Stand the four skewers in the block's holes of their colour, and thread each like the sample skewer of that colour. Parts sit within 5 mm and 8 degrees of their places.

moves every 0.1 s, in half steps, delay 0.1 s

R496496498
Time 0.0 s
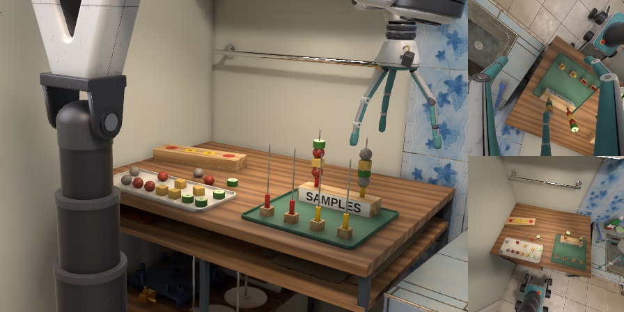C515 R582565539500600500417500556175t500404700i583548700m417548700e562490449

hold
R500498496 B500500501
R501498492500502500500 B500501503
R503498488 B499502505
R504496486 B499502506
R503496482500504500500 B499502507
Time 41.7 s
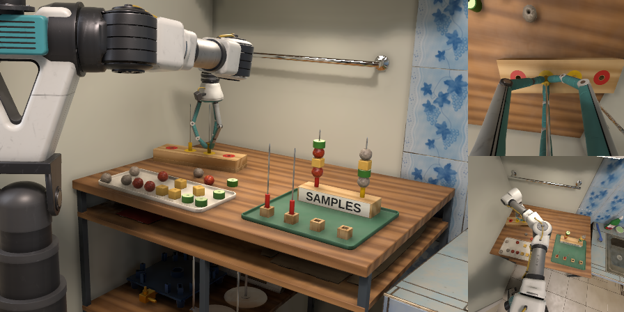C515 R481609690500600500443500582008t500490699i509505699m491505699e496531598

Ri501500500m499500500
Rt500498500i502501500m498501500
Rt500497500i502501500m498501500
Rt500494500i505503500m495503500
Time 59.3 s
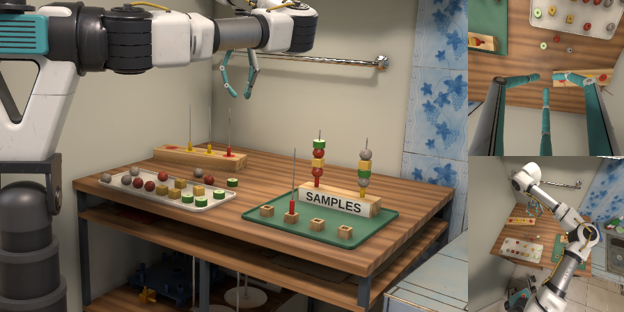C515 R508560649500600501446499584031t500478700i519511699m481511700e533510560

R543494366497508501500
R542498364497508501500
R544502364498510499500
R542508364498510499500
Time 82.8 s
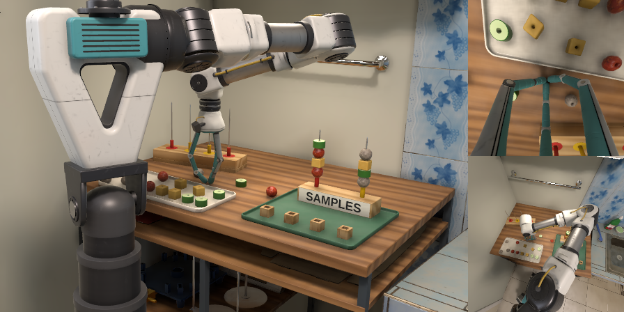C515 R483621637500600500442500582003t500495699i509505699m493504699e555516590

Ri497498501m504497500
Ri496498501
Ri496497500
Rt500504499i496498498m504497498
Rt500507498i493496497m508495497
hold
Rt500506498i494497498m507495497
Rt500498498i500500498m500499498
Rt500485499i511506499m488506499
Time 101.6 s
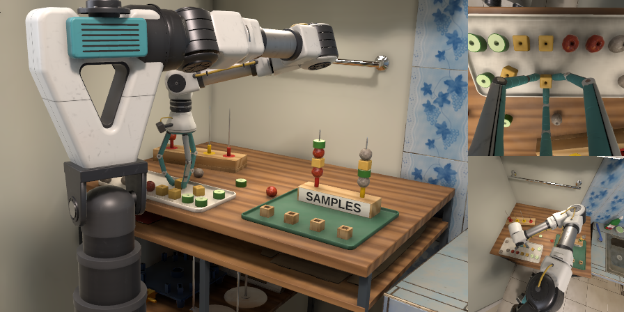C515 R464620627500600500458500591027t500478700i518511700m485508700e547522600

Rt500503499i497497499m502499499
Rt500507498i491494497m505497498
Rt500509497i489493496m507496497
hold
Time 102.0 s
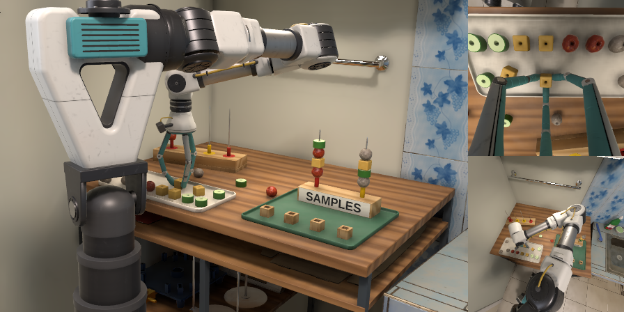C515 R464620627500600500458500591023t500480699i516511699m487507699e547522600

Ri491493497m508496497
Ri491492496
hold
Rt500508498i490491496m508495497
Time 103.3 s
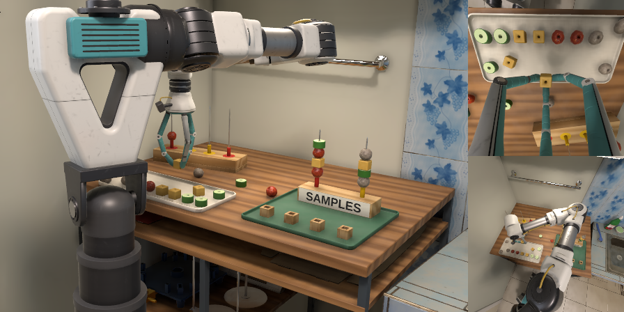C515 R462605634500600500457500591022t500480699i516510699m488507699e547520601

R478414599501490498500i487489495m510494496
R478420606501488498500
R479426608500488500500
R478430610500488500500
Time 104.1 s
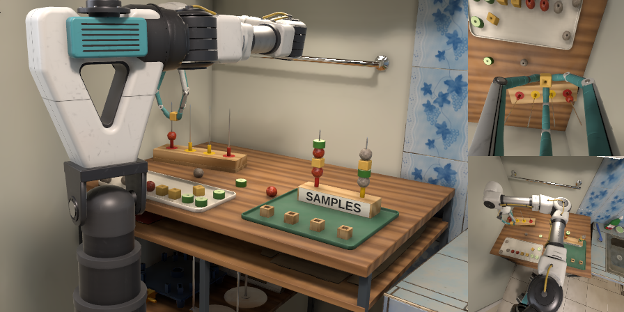C515 R455578674500600499445501584022t500481699i516510699m489507698e525518619

R476454620503490499500e405486547
R475462617503492499500e400484543
R478470610503494499500
R484480584
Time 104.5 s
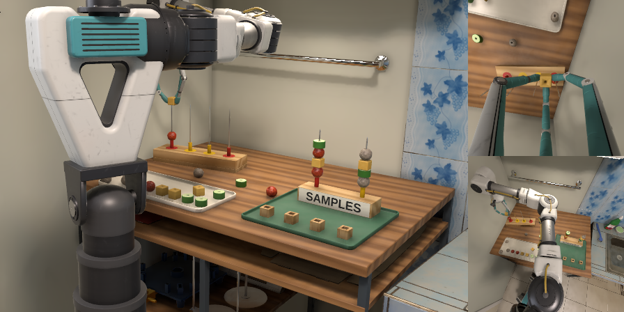C515 R451571695500600499441501581022t500481699i516510699m489507698e508514627

R489488556
R495494528
R497496512
hold
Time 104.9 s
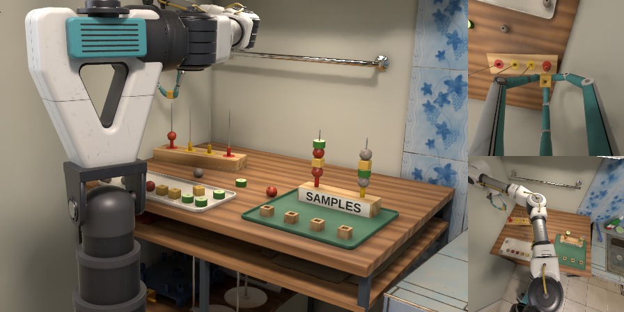C515 R450569705500600499440501580022t500481699i516510699m489507698e500513630

hold
R499496497502498501500
hold
hold
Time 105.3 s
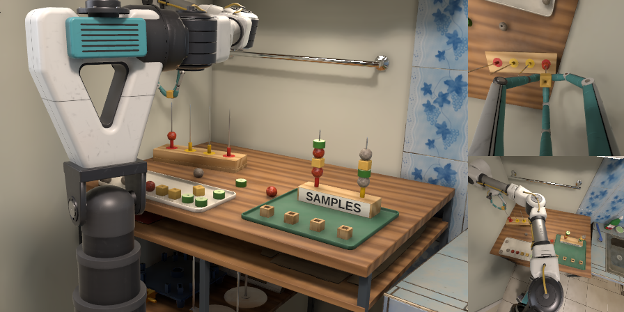C515 R450569706500600500440500580022t500481699i516510699m489507698e500513630

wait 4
R500496494
Rt501511497i486489495m509494497
hold
hold
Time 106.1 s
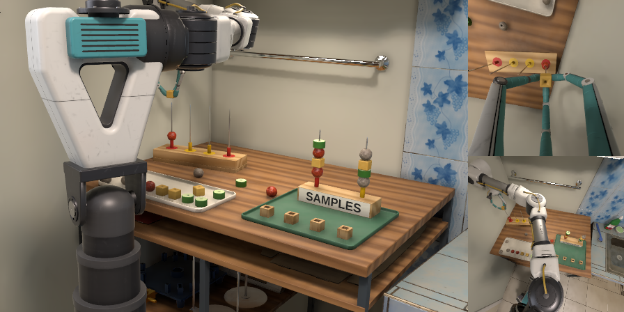C515 R450569706500600500439500580022t500481699i516510699m489507698e500513629

hold
R500504496500502500500
R499510497
R499516497
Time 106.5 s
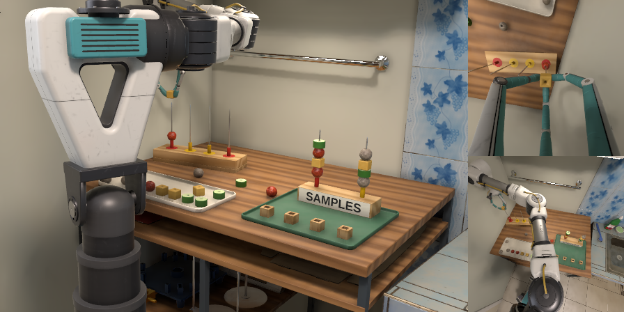C515 R450570706500600500440500580021t500481699i516510699m488507699e501513629

R499520497
R500524496
R500532496
R502552496
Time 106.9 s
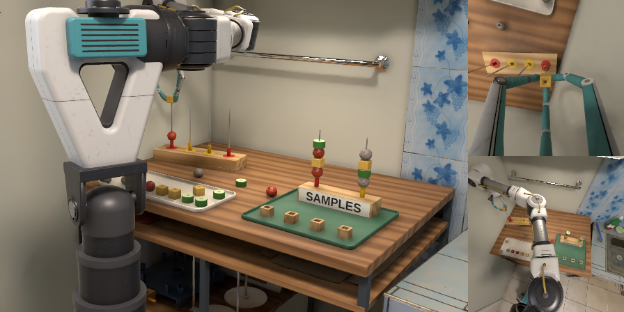C515 R450575706500600500440500580021t500481699i516510699m488507699e501516629

R501576498
R501596498m508495497
R499598497
R500580496e498528499
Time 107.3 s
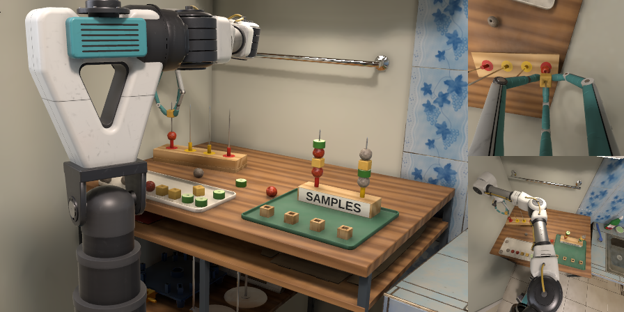C515 R450590706500600500440500580022t500481699i516510699m488507699e502522629

R500556496t501508498i490491496m506496498
R500528496t500503499i497497499m502499499
Rt500499500i501500500m499500500
Rt500499500i501501500m499501500
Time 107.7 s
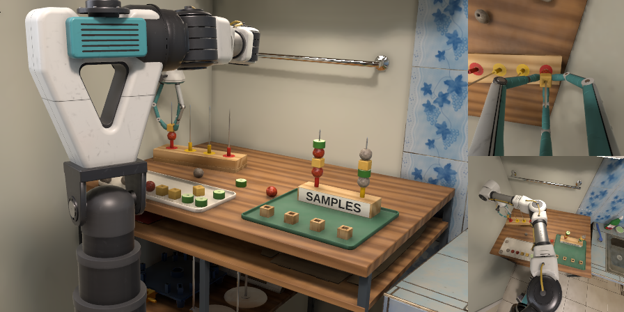C515 R450597706500600500440500580024t500479699i517510700m488507699e502524629

Rt500498500i501501500m498501500
Rt500498500i502501500m498501500
Rt500494500i505502500m494504500
Rt500494500i505502500m491505500
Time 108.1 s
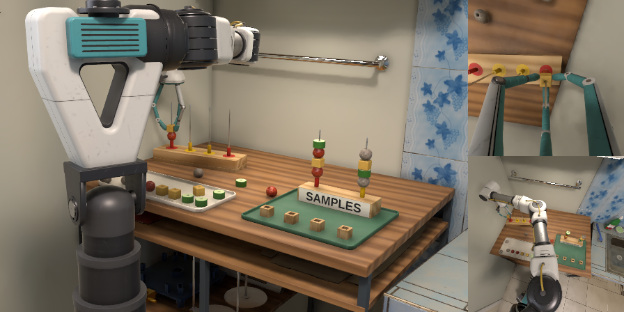C515 R450597706500600500440500580031t500476699i520512700m485509699e502524629

Rt500497500m492505501
hold
hold
hold
R499478497
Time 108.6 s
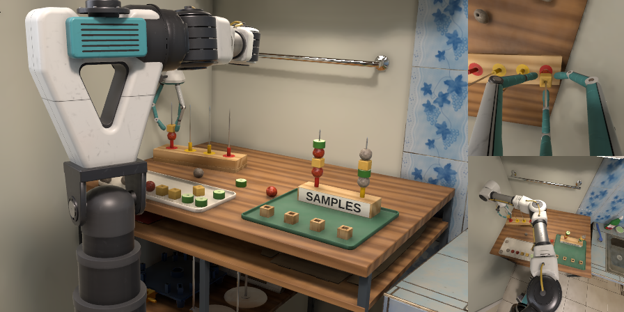C515 R450597706500600500440500580041t500473699i523514700m477514700e502524629

R499454497
R499424497
R500406494
R501414487
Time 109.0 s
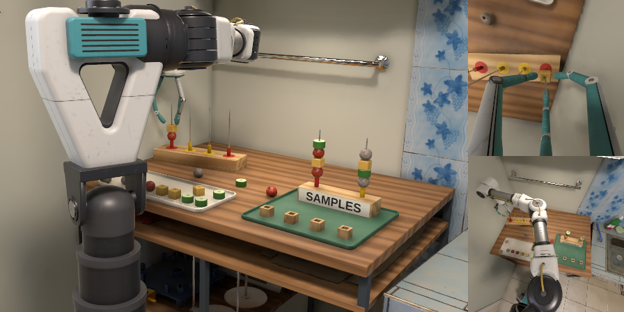C515 R450589706500600500440500580041t500473699i523514700m477514700e502522629

R504436476
R516466446
R528484416e581498471
R537502392500502500500e601502460
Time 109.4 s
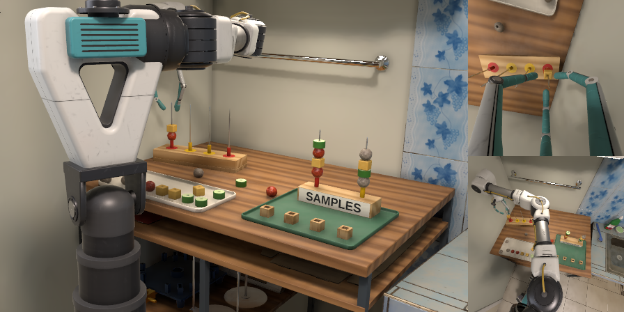C515 R451580701500600500440500580041t500473699i523514700m477514700e505518628

R534512378500504500500e602504454
R521526372498508499500e591504453
R508532371498508499500
R494536374497510501500
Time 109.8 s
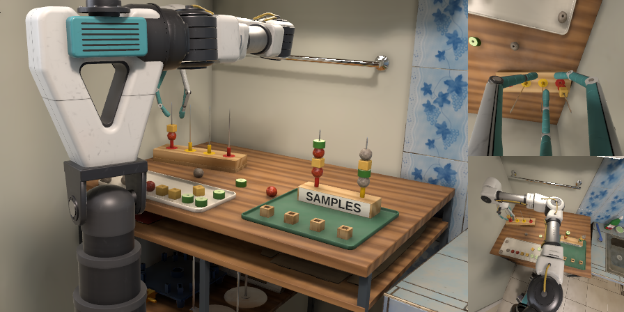C515 R456583678501600501443499582041t500473699i523514700m477514700e526519618

R483538376497512501500
R470542379497512501500
R461546382497512501500
R452548387497512501500
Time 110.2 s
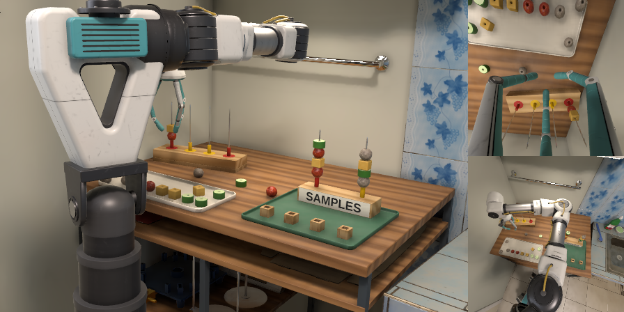C515 R452591657500600501449499586041t500473699i523514700m477514700e533520614

R444548390497512501500
R441548393498512499500
R438550394498510499500
R445550399500508500500e474520515
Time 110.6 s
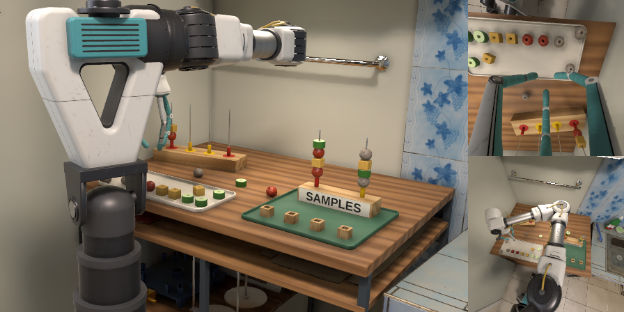C515 R442600639501600500455500589041t500473699i523514700m477514700e530524616

R452548406499506502500
R465536427
R480526450
R490514472
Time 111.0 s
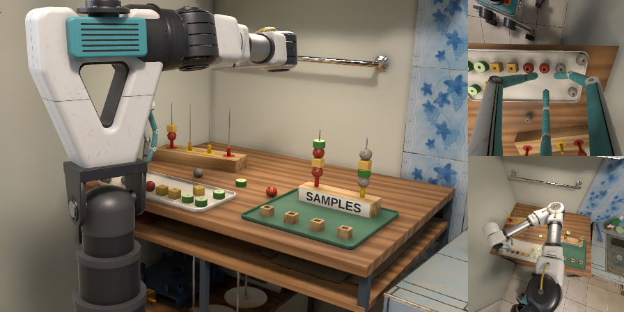C515 R435606627500600500457500590041t500473699i523514700m477514700e526527618

R495506485
hold
hold
hold
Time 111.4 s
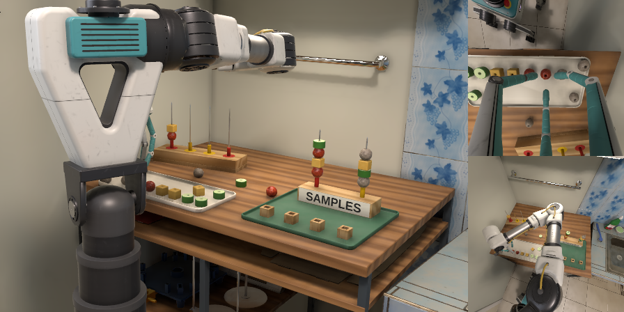C515 R434608625500600500457500590041t500473699i523514700m477514700e525528618

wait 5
R499514497
R499530497
R499546497
R501550498
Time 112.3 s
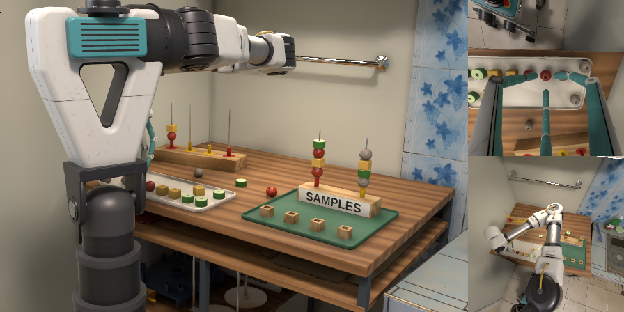C515 R434612625500600500457500590041t500473699i523514700m477514700e525529618

R502546496
R502536496
R499520497
hold
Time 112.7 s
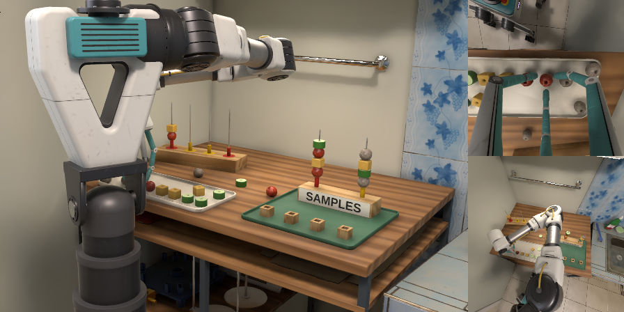C515 R434619624500600500457500590041t500473699i523514700m477514700e524532618

hold
Rt500502500i497498500m503498500
Rt500504500i495497500m505497500
Rt500504500
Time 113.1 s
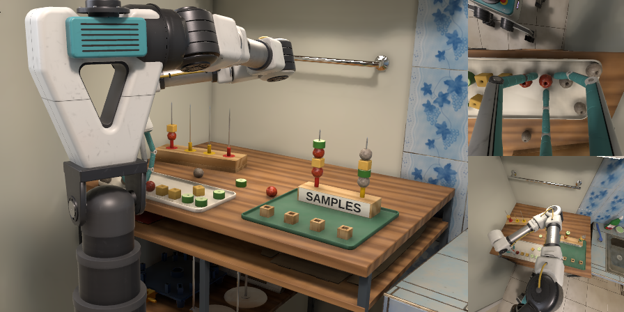C515 R434620625500600500457500590036t500475699i521512700m479512700e524532618

Rt500504500i496497500m504497500
Rt500504500
Rt500501500m502499499
Rt500504499i493496498m507496498
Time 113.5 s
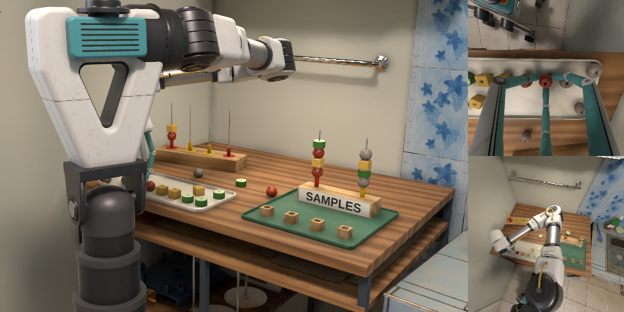C515 R434620624500600500457500590028t500479699i518510700m483510700e524532618

Rt500508498i487493496m512493496
Rt500511497i486492495m513492496
Rm512493496
hold
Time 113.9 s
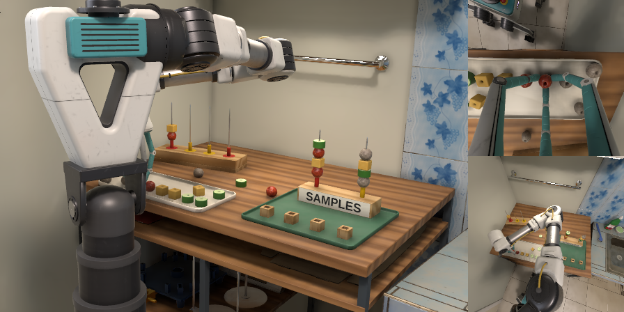C515 R434620625500600500457500590024t500480699i515509699m485508699e524532618

Rt500509497i489492496m511494496
hold
hold
R500478500
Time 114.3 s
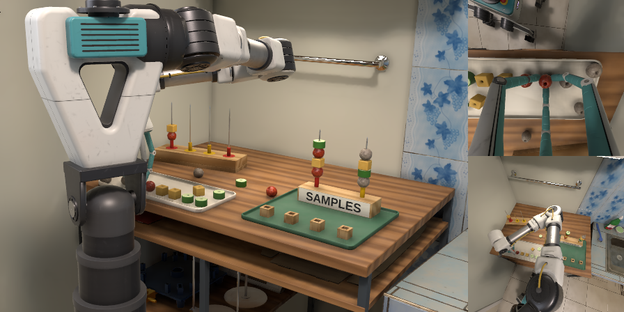C515 R434620625500600500457500590023t500480698i515509699m485509699e524532618

R501454509
R505422530
R509402551
R513396573500496500500e509454499
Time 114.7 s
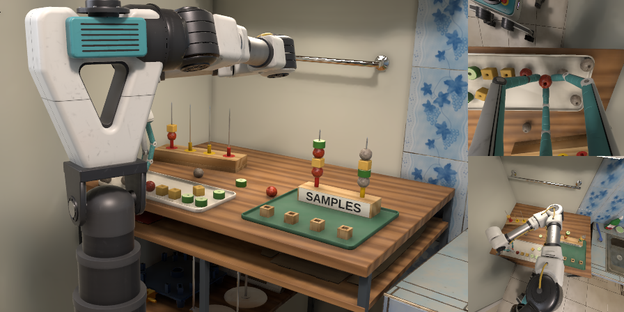C515 R435609629500600500457500591023t500480698i515509699m485509699e526528618

R514398586501494498500
R516406596501492498500
R518414603500492500500i489491495m511493496
R518420607500492500500
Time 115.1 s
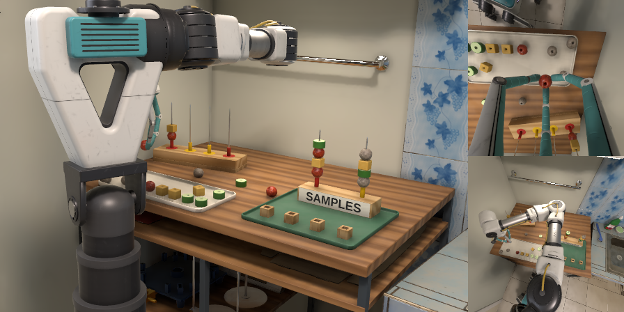C515 R438593645500600500454500589023t500480698i515509699m485508699e526522618

R519426610500492500500
R518430614501490498500
R519436616501490498500
R520440619501490498500
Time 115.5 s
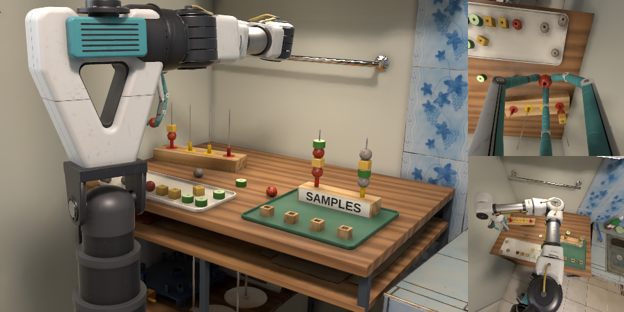C515 R441583662500600500450500586023t500480699i515508699m485508699e523520620

R522444620503492499500
R521448621503492499500e450480522
R523454622503492499500
R521462621503492499500
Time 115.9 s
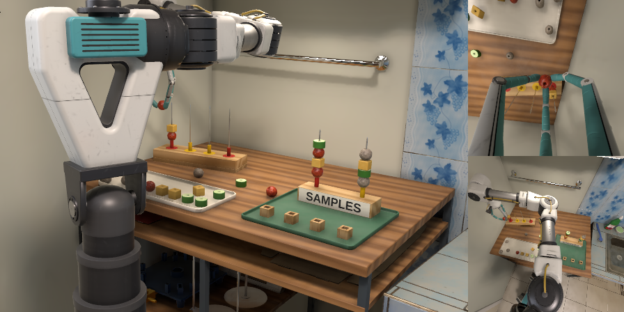C515 R445574684500600499445501584023t500480698i515508699m485508699e515517624

R518470612
R516482587
R510488558
R507494531
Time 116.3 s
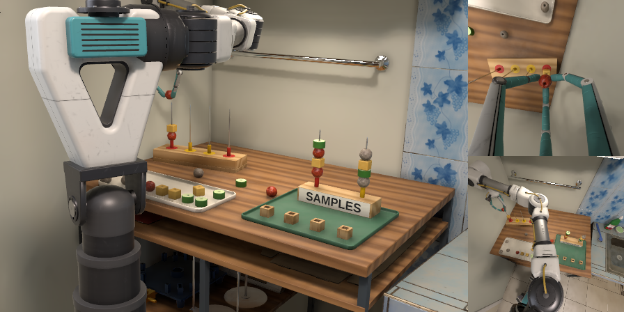C515 R449569703500600499443501582023t500480698i515508699m485508699e501514629

hold
R501496503
hold
Ri490491496m510492496
hold
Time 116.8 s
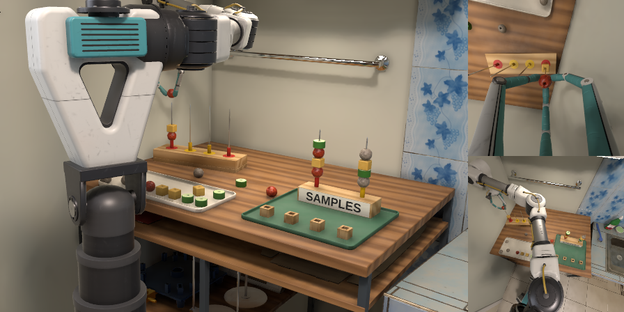C515 R449569706500600500443500582023t500480699i515508699m485508699e500514630

hold
R500498496
hold
hold
R499498493
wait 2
